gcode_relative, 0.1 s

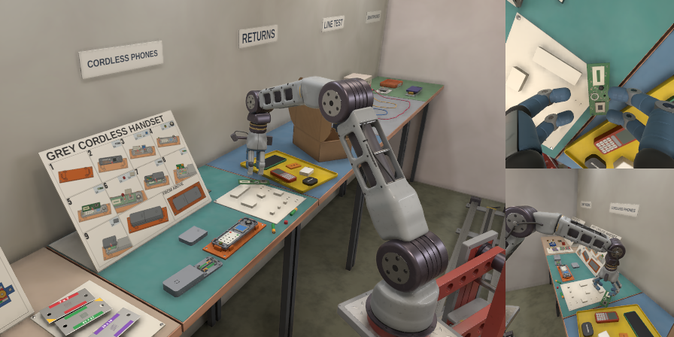R 398 -626 852, 9 2 -100, -44 -90 -6, 48, tips 18 -32 130, 18 32 130, -18 31 131, -18 -32 131. Base. Camera 1078 524 1467, -46 -79 -41, -87 50 2

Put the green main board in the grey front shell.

G91 G1 X-1.6 Y-2.9 Z-7.3 A0.2 B0.4 C0.9 S48.3
